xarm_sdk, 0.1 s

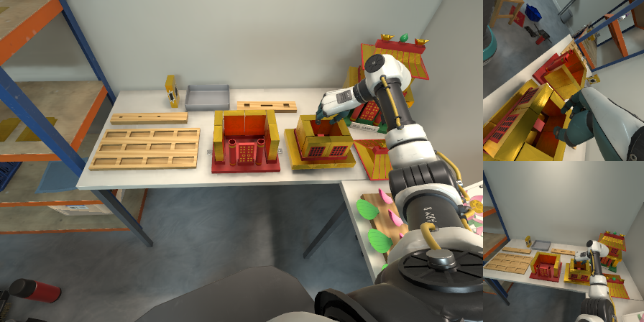R 514 -510 164, 29 -12 -95, 33 94 -2, 16, tips 15 25 125, 15 69 126, 6 43 74, -10 40 66, -22 39 59. Base. Camera 82 -34 692, 56 -23 -79, -36 -93 1
arm.set_servo_cartesian([513.6, -510.5, 163.7, -178.9, 18.0, 161.0])
arm.set_gripper_position(146)
arm.move_thumb(15.0, 24.8, 124.6)
arm.move_index(15.5, 69.4, 125.7)
arm.move_middle(6.3, 43.1, 73.8)
arm.move_ring(-9.7, 39.9, 65.8)
arm.move_little(-21.5, 39.5, 59.5)
base.move(0.0, 0.0, 0.0)

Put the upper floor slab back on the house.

arm.set_servo_cartesian([510.8, -522.0, 157.0, -178.6, 18.0, 161.1])
arm.set_gripper_position(147)
arm.move_thumb(15.4, 25.2, 124.4)
arm.move_index(15.4, 68.2, 125.3)
arm.move_middle(6.4, 43.3, 73.5)
arm.move_ring(-9.8, 39.8, 65.4)
arm.move_little(-21.5, 40.0, 58.9)
base.move(0.0, -0.1, 0.0)
